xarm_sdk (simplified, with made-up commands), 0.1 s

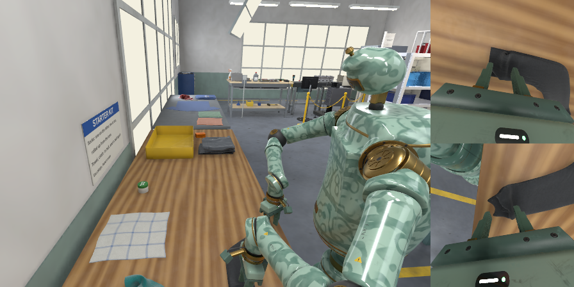R 300 -30 851, 0 1 -100, 61 80 1, 49. L 355 288 863, 13 5 -99, 37 -93 0, 40. Base. Camera 303 799 1518, 27 -89 -36, -95 -30 2
right.set_servo_cartesian([300.3, -30.0, 851.4, 179.6, -0.1, 142.7])
right.set_gripper_position(378)
left.set_servo_cartesian([355.2, 288.2, 862.8, 179.7, -7.7, 21.8])
left.set_gripper_position(309)
base.move(0.0, 0.0, 0.0)

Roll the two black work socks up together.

right.set_servo_cartesian([298.7, -31.6, 855.9, 179.7, -0.1, 142.8])
left.set_servo_cartesian([352.2, 286.6, 879.6, 180.1, -7.4, 21.7])
base.move(0.0, 0.2, 0.0)
